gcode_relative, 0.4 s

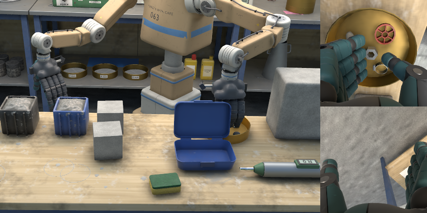R 661 -241 738, 0 0 -100, 0 100 0, 156, tips 0 -96 181, 43 93 184, 14 93 184, -14 93 184, -43 93 184. L 387 610 851, 1 5 -100, -67 -74 -5, 33, tips 0 31 180, 43 -27 184, 14 -27 184, -14 -27 184, -43 -27 184. Camera 1647 1369 1699, -66 -58 -49, -68 73 5

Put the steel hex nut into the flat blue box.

T2 G91 G1 X1.7 Y3.8 Z-16.2 A-0.7 B0.0 C0.0 S32.9
